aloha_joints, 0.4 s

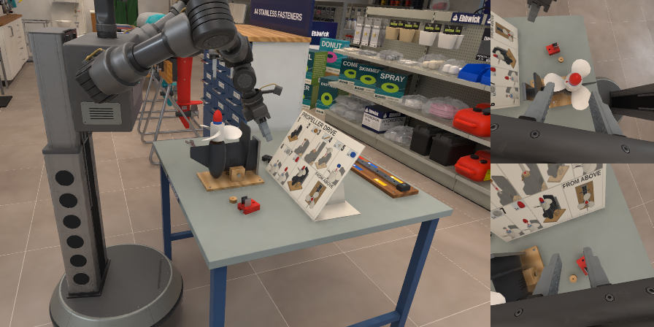R joints 124 30 -125 117 -57 -6 -12, 567 -220 270, 42 4 -91, 9 -100 0, 34. L joints 126 30 -103 115 -41 32 -81, 444 35 409, -6 -57 -82, -99 11 0, 53. Torso joints 691. Base. Camera 299 -1325 676, 16 90 -41, 99 -15 6
[2.203, 0.528, -1.805, 2.004, -0.708, 0.556, -1.422, 0.48, 2.168, 0.521, -2.181, 2.036, -0.997, -0.097, -0.213, 0.31, 0.691, 0.000, 0.000, 0.000]

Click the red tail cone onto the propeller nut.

done
